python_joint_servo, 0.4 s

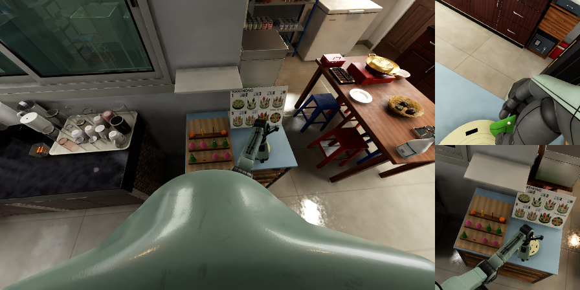R joints 30 26 65 -18 -105 152, 510 -338 78, 29 -17 -94, -96 -1 -29, 21, tips 19 36 148, 31 76 150, 9 76 150, -13 49 77. Torso joints 789. Camera 97 -6 952, 50 -4 -86, -8 -100 0
arm.servo_j([0.525, 0.461, 1.134, -0.311, -1.824, 2.645])
arm.gripper.move(0.021)
arm.move_thumb(0.019, 0.036, 0.148)
arm.move_index(0.031, 0.076, 0.150)
arm.move_middle(0.009, 0.076, 0.150)
arm.move_ring(-0.013, 0.049, 0.077)
torso.move(0.789)

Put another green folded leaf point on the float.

arm.servo_j([0.530, 0.374, 1.403, -0.337, -1.921, 2.598])
arm.move_thumb(0.019, 0.035, 0.148)
arm.move_index(0.031, 0.075, 0.150)
arm.move_ring(-0.013, 0.049, 0.080)
